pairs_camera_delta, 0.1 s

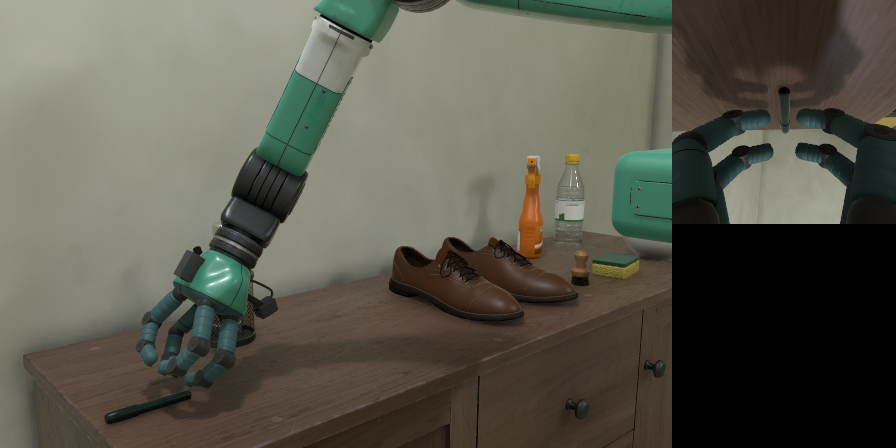R -190 171 741, -44 87 -23, 65 13 -75, 22, tips 19 -19 130, 18 19 131, -18 18 131, -18 -18 130. Camera 329, -1 -98 -17

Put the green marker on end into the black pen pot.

position x=+0 y=+9 z=+1 rotation rx=+0.1 ry=+0.0 rz=+0.0 grip=-1 thumb thumb_x=+0 thumb_y=+0 thumb_z=+0 index index_x=+0 index_y=+0 index_z=+0 middle middle_x=+0 middle_y=+0 middle_z=+0 ring ring_x=+0 ring_y=+0 ring_z=+0
